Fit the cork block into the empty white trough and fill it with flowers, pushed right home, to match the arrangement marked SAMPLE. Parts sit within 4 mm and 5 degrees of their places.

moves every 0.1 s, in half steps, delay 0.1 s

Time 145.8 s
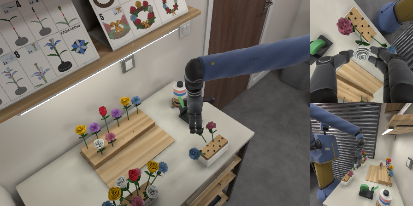C545 R535735443507598484486485402041t500468676i515532678m485531678e629615418

hold
hold
R505504497494502501500
R509512498487506502500
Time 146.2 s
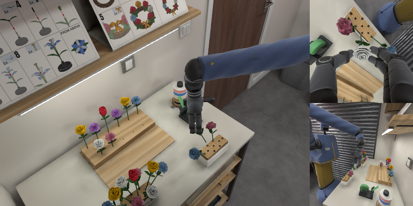C545 R535735443508598484486485402041t500468676i515532678m485531678e629614418

R509514498
R507512495
R506512491e499506504
R508516489
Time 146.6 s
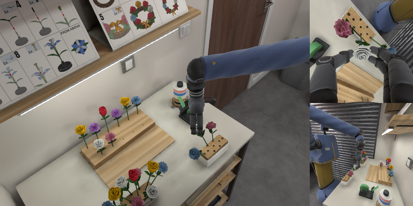C545 R536738443506597478483479404041t500468676i515532678m485531678e632618421

R510518492
R509518494
R509516494
R507512493e507524516
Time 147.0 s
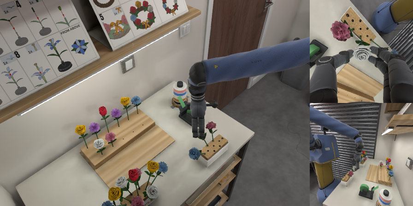C545 R538742442506597478483480404041t500468676i515532678m485531678e633620422

R503508494e507530520
R503506494e505528517
Re500518510
hold
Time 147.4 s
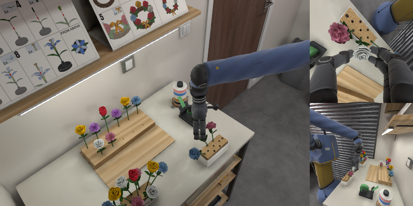C545 R540745441506597478483480404041t500468676i515532678m485531678e636624425

hold
R501498496t500508498i500493499m500493499
Rt500503500i500498500m500498500
Rt500499500i500501500m500501500
R500494498t500498500i500502500m500502500
